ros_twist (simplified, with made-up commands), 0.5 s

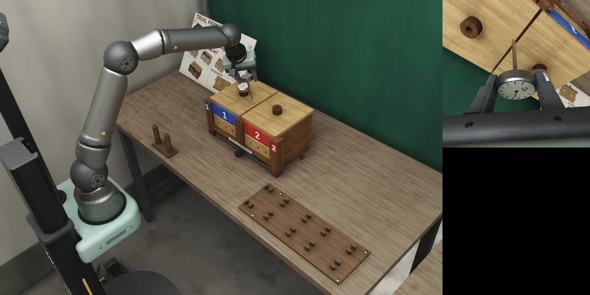R 672 -69 311, 35 6 -93, -62 76 -19, 48. Base. Camera -271 -1111 1234, 45 60 -66, 74 -66 -9

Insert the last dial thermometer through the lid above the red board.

twist: {linear: {x: 0.097, y: -0.174, z: 0.005}, angular: {x: 0.44, y: -0.03, z: -0.27}}
gripper: {position: 0.038}
cmd_vel: {linear: {x: 0.000, y: 0.000}, angular: {z: 0.000}}
